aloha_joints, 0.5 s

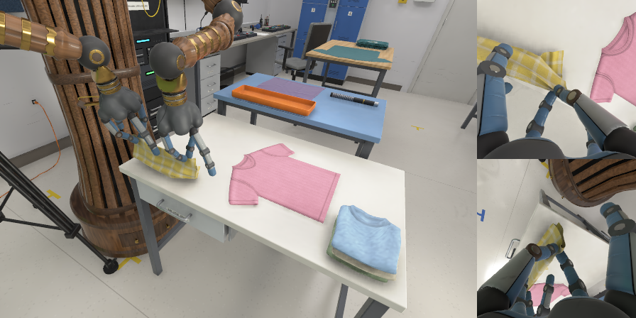R joints 38 67 -129 114 52 -54 -8, 430 -16 803, -4 24 -97, -16 96 24, 0, tips 0 -8 179, 115 0 177, 0 10 179, -116 0 177. L joints 31 48 -94 87 45 -92 -21, 614 74 806, -2 13 -99, -16 98 13, 0, tips 0 5 181, 115 0 177, 0 -12 180, -115 0 177. Torso joints 477. Base. Camera 1191 -205 1231, -63 53 -57, 61 79 6
[0.542, 0.839, -1.649, 1.523, 0.793, -1.599, -0.361, 0.00, 0.000, 0.005, 0.181, 0.115, 0.000, 0.177, 0.000, -0.012, 0.180, -0.115, 0.000, 0.177, 0.655, 1.167, -2.245, 1.984, 0.912, -0.949, -0.145, 0.00, 0.000, -0.008, 0.179, 0.115, 0.000, 0.177, 0.000, 0.010, 0.179, -0.116, 0.000, 0.177, 0.477, 0.000, 0.000, 0.000]

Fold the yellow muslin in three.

[0.406, 0.846, -1.629, 1.390, 0.780, -1.617, -0.335, 0.00, 0.000, -0.025, 0.160, 0.116, 0.000, 0.177, 0.000, 0.028, 0.149, -0.115, 0.000, 0.177, 0.790, 1.168, -2.327, 1.904, 1.043, -0.663, -0.401, 0.00, 0.000, 0.019, 0.160, 0.116, 0.000, 0.177, 0.000, -0.028, 0.149, -0.115, 0.000, 0.177, 0.477, 0.000, 0.000, 0.000]
